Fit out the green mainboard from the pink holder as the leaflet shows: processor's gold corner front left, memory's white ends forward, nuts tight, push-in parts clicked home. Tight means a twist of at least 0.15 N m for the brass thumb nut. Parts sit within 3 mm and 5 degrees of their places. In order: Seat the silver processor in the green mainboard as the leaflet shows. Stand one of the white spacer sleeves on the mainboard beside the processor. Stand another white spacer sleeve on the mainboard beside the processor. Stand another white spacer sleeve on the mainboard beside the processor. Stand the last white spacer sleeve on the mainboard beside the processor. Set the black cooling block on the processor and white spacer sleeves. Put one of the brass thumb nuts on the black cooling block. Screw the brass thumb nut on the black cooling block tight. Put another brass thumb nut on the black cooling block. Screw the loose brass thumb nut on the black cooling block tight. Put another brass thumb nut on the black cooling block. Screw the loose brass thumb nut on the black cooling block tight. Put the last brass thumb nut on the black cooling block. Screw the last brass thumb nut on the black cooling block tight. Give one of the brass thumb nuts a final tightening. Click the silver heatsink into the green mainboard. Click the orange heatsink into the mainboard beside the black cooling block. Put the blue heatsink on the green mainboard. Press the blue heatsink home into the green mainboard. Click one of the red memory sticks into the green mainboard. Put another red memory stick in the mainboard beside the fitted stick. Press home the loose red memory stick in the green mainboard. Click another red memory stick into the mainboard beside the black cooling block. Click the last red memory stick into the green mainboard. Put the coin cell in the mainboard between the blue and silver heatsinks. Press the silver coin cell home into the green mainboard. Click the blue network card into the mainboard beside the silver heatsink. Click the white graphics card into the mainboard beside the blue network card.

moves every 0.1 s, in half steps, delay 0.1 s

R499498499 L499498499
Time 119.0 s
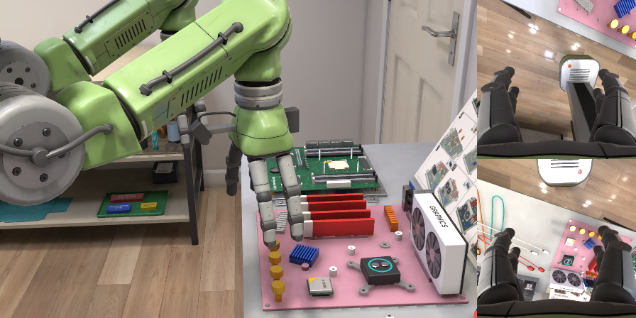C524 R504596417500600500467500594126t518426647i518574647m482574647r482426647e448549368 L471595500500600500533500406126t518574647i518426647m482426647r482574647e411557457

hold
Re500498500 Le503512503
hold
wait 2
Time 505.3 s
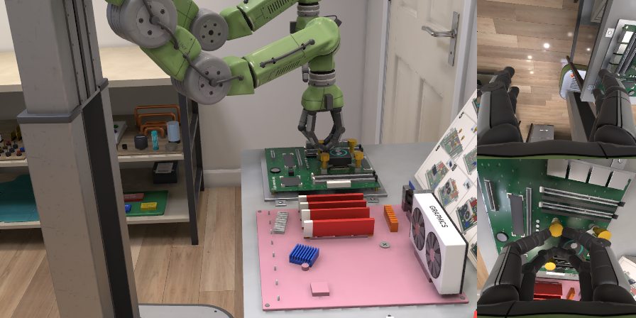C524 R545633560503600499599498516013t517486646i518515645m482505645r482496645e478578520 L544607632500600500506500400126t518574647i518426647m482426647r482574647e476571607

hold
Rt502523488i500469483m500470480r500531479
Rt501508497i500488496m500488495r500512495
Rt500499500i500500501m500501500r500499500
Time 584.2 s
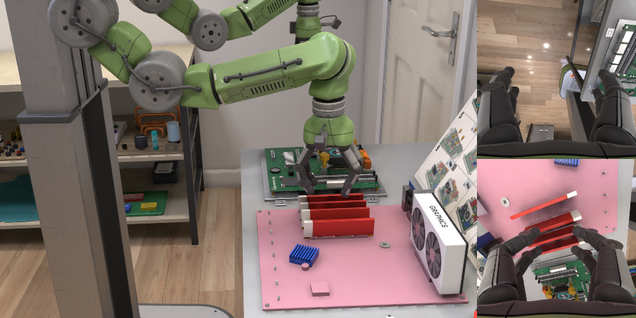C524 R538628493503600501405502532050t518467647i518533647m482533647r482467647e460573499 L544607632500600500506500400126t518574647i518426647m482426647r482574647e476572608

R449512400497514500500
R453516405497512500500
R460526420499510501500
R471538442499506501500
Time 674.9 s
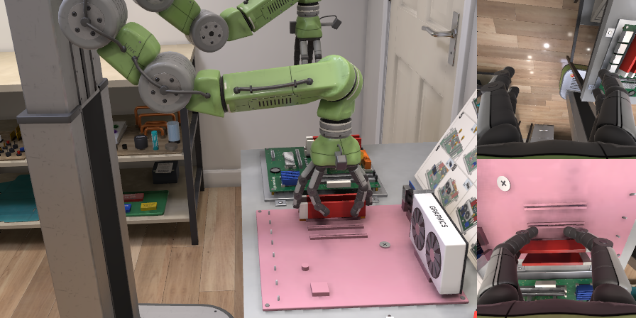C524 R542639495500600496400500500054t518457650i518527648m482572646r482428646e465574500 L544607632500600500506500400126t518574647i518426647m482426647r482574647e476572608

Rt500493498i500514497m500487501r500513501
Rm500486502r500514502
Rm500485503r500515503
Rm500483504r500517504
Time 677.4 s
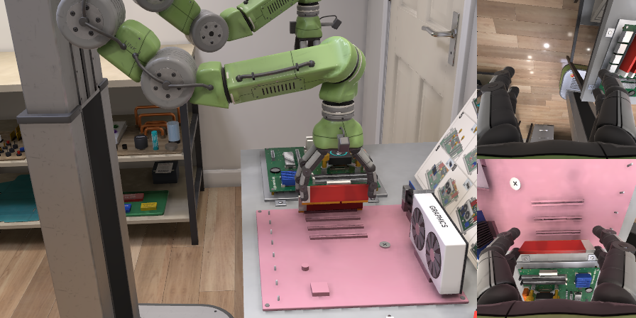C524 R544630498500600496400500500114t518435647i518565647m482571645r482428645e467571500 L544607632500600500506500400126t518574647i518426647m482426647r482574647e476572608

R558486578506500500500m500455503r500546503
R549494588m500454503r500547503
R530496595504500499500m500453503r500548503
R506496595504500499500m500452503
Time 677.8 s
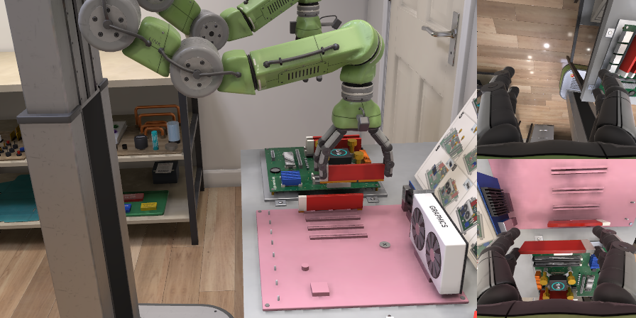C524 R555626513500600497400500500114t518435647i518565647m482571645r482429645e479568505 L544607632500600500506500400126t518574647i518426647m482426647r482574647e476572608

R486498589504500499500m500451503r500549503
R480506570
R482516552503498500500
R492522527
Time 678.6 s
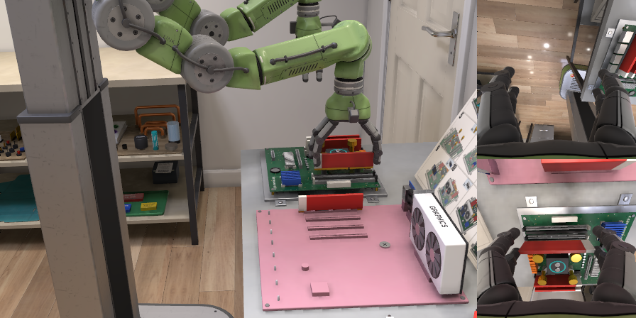C524 R554630535499600500400499499114t518435647i518565647m482571645r482429645e480569511 L544607632500600500506500400126t518574647i518426647m482426647r482574647e476572608

hold
R497500500
hold
hold
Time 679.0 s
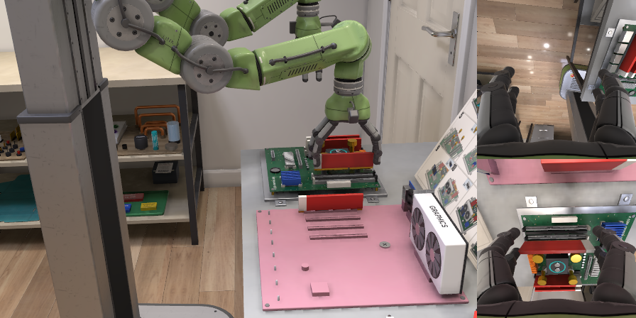C524 R554631535500600500400500499114t518435647i518565647m482571645r482429645e480569511 L544607632500600500506500400126t518574647i518426647m482426647r482574647e476572608

hold
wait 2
R499504499
R499512499
R497516497
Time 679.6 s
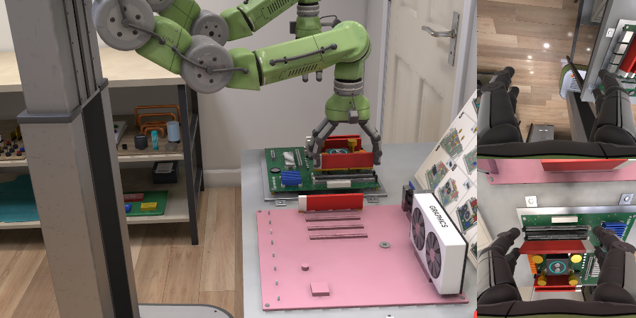C524 R554631535500600500400500499114t518435647i518565647m482571645r482429645e480569511 L544607632500600500506500400126t518574647i518426647m482426647r482574647e476572608

R499516499
R499516499
R497518497499500501500
R496518496
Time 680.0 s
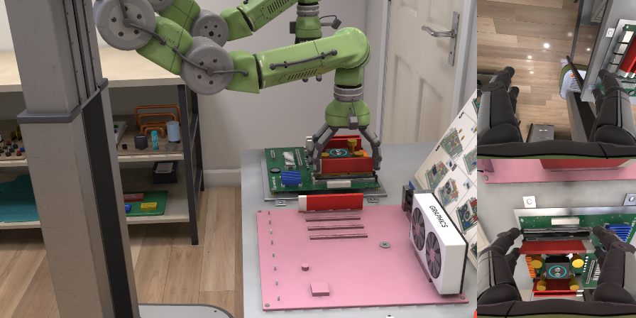C524 R554634535500600500400500499114t518435647i518565647m482571645r482429645e481570511 L544607632500600500506500400126t518574647i518426647m482426647r482574647e476572608

R496520496498500504500
R496520496
hold
hold
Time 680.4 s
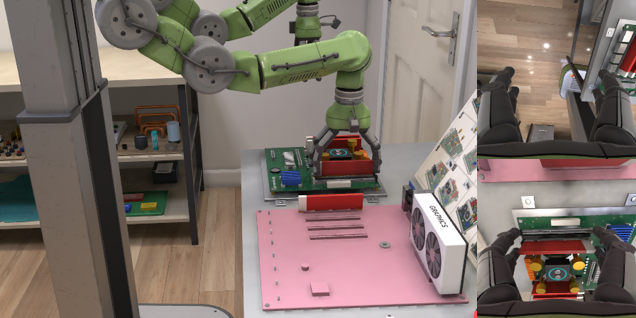C524 R554636535498600500400498499114t518435647i518565647m482571645r482429645e482570512 L544607632500600500506500400126t518574647i518426647m482426647r482574647e476572608

hold
R496504496499500499500
R497500497500500497500
R499500499
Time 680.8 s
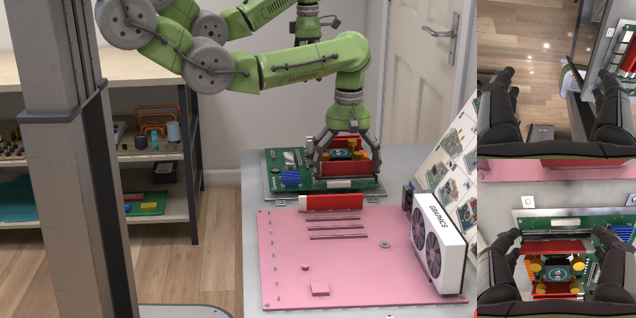C524 R554636535499600501400499499114t518435647i518565647m482571645r482429645e481570511 L544607632500600500506500400126t518574647i518426647m482426647r482574647e476572608

R499500499499500499500
hold
hold
Rt500493500i500508500m500458507r500542507
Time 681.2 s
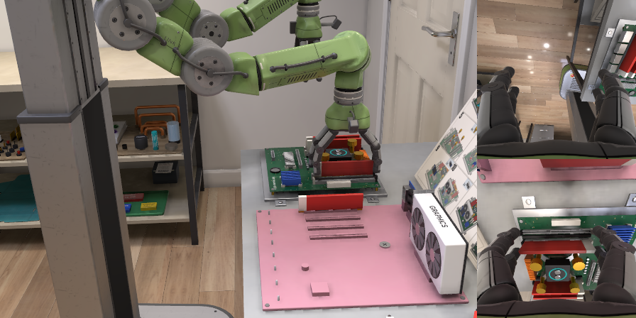C524 R554636535500600501400500499114t518435647i518565647m482571645r482429645e480570511 L544607632500600500506500400126t518574647i518426647m482426647r482574647e476572608

Rt500487498i500513498m500465509r500534509
Rt500487497i500513497m500469509r500530508
Ri500507497m500470508r500527507
Rt500497498m500471507r500526506
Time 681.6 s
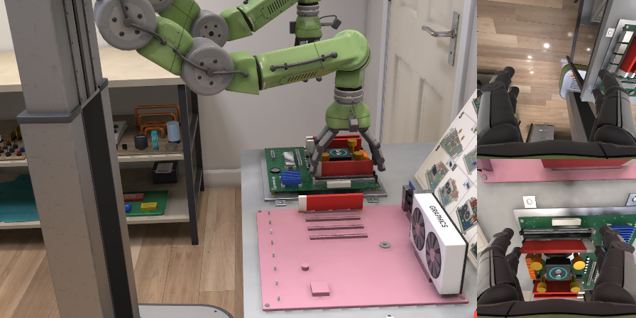C524 R554635535500600501400500499126t518423645i518577645m482573646r482429647e481570511 L544607632500600500506500400126t518574647i518426647m482426647r482574647e476572608

Rm500472506r500524505
Rm500473506r500522505
Rm500475506r500520505
Rm500476505r500518504
Rm500478505r500517504
Rm500479505r500515503
R497504497m500481505r500513503
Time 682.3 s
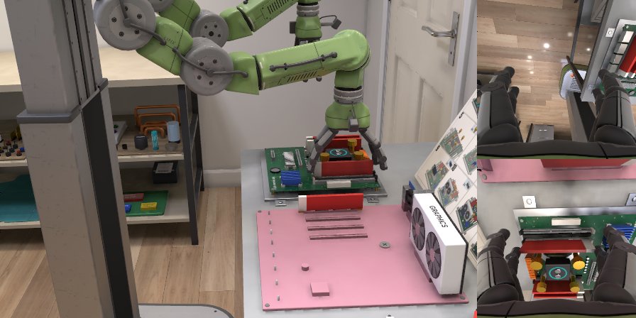C524 R554635535500600501400500499126t518420643i518580643m482573646r482428647e481570511 L544607632500600500506500400126t518574647i518426647m482426647r482574647e476572608

Rm500482504r500512503
Rm500484504r500510503
Rm500486504r500509503
Rm500487504r500508502
Rm500489503r500506502
Rm500490503r500505501
Rm500492503r500504501
Rm500493502r500502501
Rm500495502r500501501
Rm500496502r500500501
Rm500497501r500499500
Rm500498501
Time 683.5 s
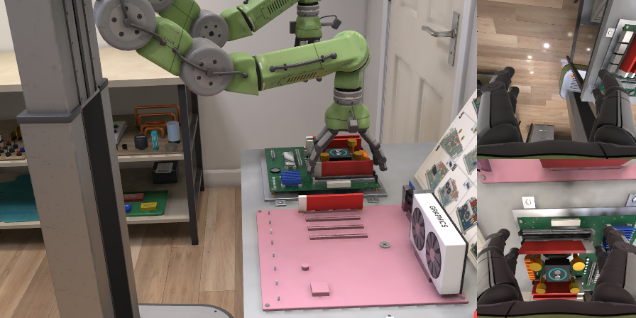C524 R554636535500600500400500499126t518420643i518580643m482574646r482425646e480570511 L544607632500600500506500400126t518574647i518426647m482426647r482574647e476572608

Rm500499500r500498499
Rm500501500r500497498
Rm500501500r500496498
Rm500502499
Rm500503499
Rm500504498
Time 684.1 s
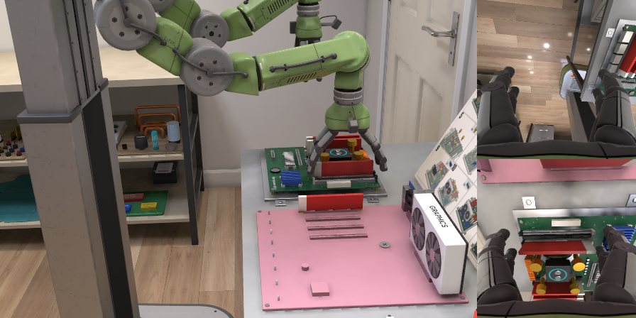C524 R554636534500600500400500499126t518420643i518580643m482576645r482421644e480570511 L544607632500600500506500400126t518574647i518426647m482426647r482574647e476572608

R497492500
R497480500497500500500
R499472501486500499500
R498472504475500499500
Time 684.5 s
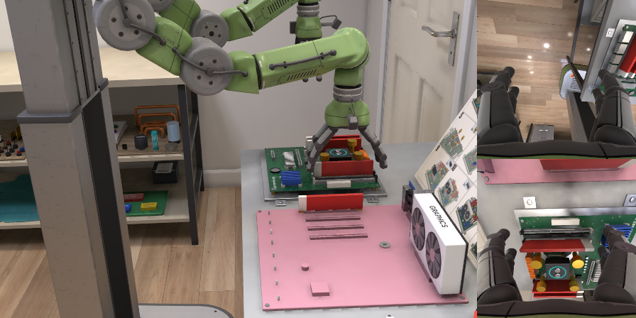C524 R554633535500600499400500499126t518420643i518580643m482580643r482421643e480570511 L544607632500600500506500400126t518574647i518426647m482426647r482574647e476572608

R497476506470500500500
R498478504470500500500
R499484501477500499500
hold
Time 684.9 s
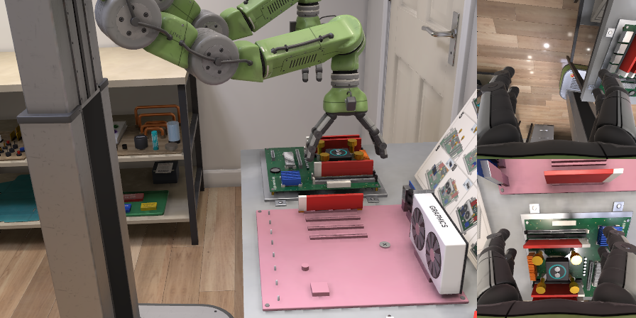C524 R554629535500598479400500499126t518420643i518580643m482580643r482421643e483567516 L544607632500600500506500400126t518574647i518426647m482426647r482574647e476572608

hold
hold
hold
Rt500504502i500498501m500498501r500502501
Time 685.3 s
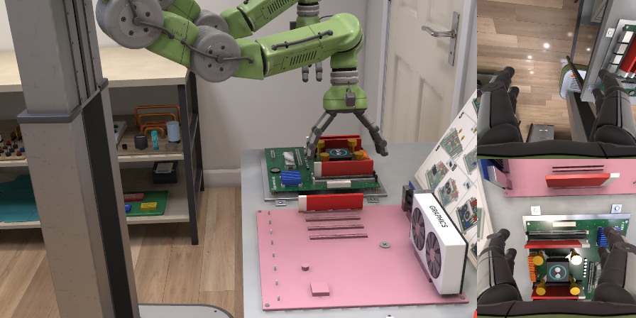C524 R554628535501597476400501499126t518420643i518580643m482580643r482421643e483566518 L544607632500600500506500400126t518574647i518426647m482426647r482574647e476572608

Rt500510503i500493503m500492503r500508503
Rt500512503i500489503m500489503r500511503
Ri500490502m500491502r500510502
Rt500503501i500490501m500490501r500510501
